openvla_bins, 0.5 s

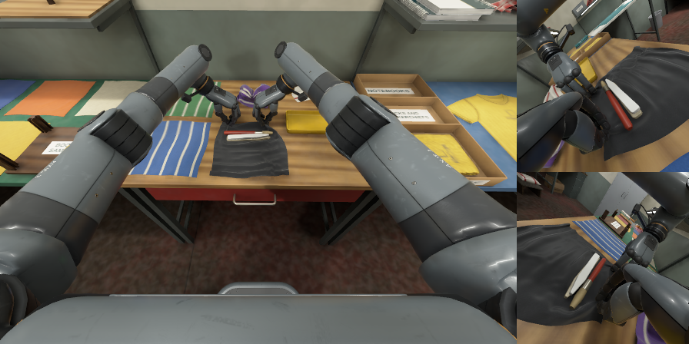R 25 -190 734, -2 56 83, -100 2 -3, 0, tips 17 45 120, 24 57 124, 6 56 123, -13 53 121. L -112 -191 741, 0 57 82, -100 1 -1, 0, tips 17 -44 121, 24 -57 124, 6 -55 123, -13 -53 121. Base. Head 0 55. Camera 1303, 0 -57 -82

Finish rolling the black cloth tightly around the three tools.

128 130 129 128 128 128 0 128 128 128 128 128 128 128 128 128 128 128 128 128 128 128 128 128 128 0 128 128 128 128 128 128 128 128 128 128 128 128 128 128 128 128 128
